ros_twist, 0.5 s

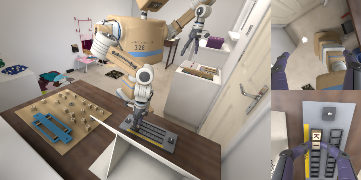R 458 -279 778, -1 1 -100, -50 87 1, 15, tips 0 -15 145, 0 16 146. L 308 201 1090, 0 0 -100, 0 -100 0, 126, tips 0 75 146, 0 -74 147. Base. Camera 802 -574 1292, -68 50 -54, 54 84 10

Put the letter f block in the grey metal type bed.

right_twist: {linear: {x: -0.009, y: -0.005, z: 0.028}, angular: {x: -0.02, y: -0.01, z: -0.01}}
right_gripper: {position: 0.038}
right_thumb: {thumb_x: 0.000, thumb_y: -0.024, thumb_z: 0.002}
right_index: {index_x: 0.000, index_y: 0.023, index_z: 0.001}
left_twist: {linear: {x: 0.000, y: 0.000, z: 0.000}, angular: {x: 0.00, y: 0.00, z: 0.00}}
left_gripper: {position: 0.126}
left_thumb: {thumb_x: 0.000, thumb_y: 0.000, thumb_z: 0.000}
left_index: {index_x: 0.000, index_y: 0.000, index_z: 0.000}
cmd_vel: {linear: {x: 0.000, y: 0.000}, angular: {z: 0.000}}
